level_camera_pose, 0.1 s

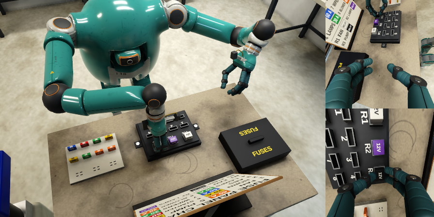R -7 752 425, 4 99 -10, 34 -11 -94, 17, tips 0 -16 144, 12 18 147, -12 18 146. L 260 661 613, -42 78 -46, -43 27 86, 32, tips 0 25 145, 12 -24 147, -12 -24 147. Base. Camera 814, 1 79 61, 100 -1 0
R498688356504599490534489406017t500500500i500500500m500500500 L565665403458578454457527586032t500500500i500500500m500500500 B500500500

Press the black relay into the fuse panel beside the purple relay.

R498688356504599490534489406019t500498500i500502500m500502500 L565665403458578455457527586032
